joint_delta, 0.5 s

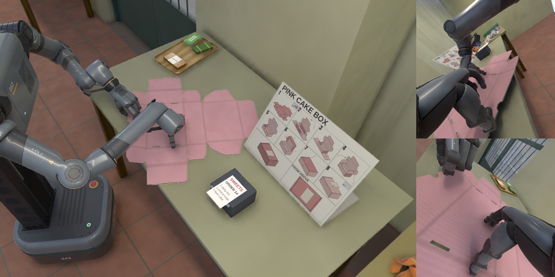R joints 49 32 -43 81 81 -68 -44, 613 -31 15, 3 3 -100, 10 99 3, 96, tips 16 -11 122, 29 101 125, 6 102 123, -18 103 121. L joints 7 44 -42 137 17 -58 25, 449 43 52, 20 -16 -97, -74 63 -25, 28, tips 17 -16 108, 27 -77 109, 6 -44 75, -13 -40 66. Torso joints 581. Base. Camera 655 -959 1107, 7 63 -77, 99 -10 0

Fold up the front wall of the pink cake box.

R502486484467498497486498t501504501i500501500m500500502r500500500 L374523513481442734446504t500503501i500498502m500500500r500500500 T499 B500500500
